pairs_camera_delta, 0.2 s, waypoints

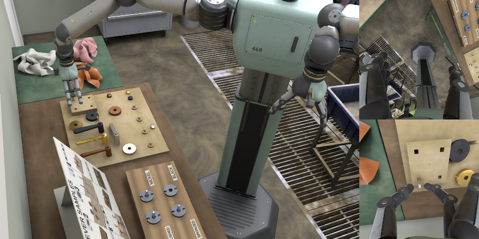R -479 -122 1674, -3 77 63, 36 60 -71, 22, tips 0 -21 145, 23 102 130, 0 19 147, -23 101 131. L 354 -10 1123, -6 73 68, -95 -25 18, 126, tips 0 76 145, 23 -74 147, 0 -74 147, -23 -74 147. Base. Camera 1160, 6 -73 -68

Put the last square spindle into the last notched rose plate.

R: position x=-3 y=+14 z=+13 rotation rx=+0.3 ry=-0.5 rz=+0.2 grip=+1 thumb thumb_x=+0 thumb_y=+0 thumb_z=+0 index index_x=+0 index_y=-1 index_z=+1 middle middle_x=+0 middle_y=+0 middle_z=+0 ring ring_x=+0 ring_y=+1 ring_z=-1 | L: position x=+0 y=+0 z=+0 | base forward=+0 left=+0 turn_left=+0.0
